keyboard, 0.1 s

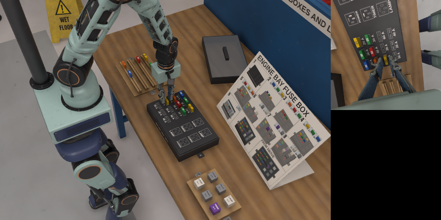R -2 1070 932, 0 100 0, -89 0 -46, 22. Base. Camera 1156, 0 78 63, 100 1 0

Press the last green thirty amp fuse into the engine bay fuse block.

> a3 r8 w10
